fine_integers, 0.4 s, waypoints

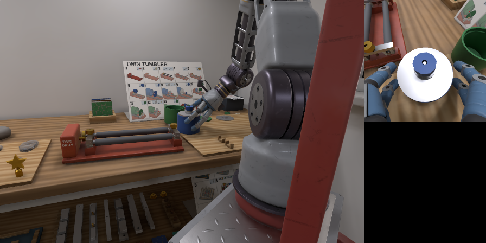R 693 -240 56, 54 46 -71, 65 -76 0, 108, tips 18 -62 146, 18 62 147, -18 61 147, -18 -61 147. Base. Camera 205 420 290, 60 -75 -28, -78 -63 3
69257,-24040,5571,-25119,-9262,-10427,10834,1830,-6241,14637,1842,6193,14676,-1842,6134,14695,-1842,-6106,14714,0,0,0

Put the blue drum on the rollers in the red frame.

69267,-24033,5571,-25149,-9219,-10392,9277,1830,-5198,14644,1842,5381,14654,-1842,5453,14689,-1842,-5459,14679,21,21,0
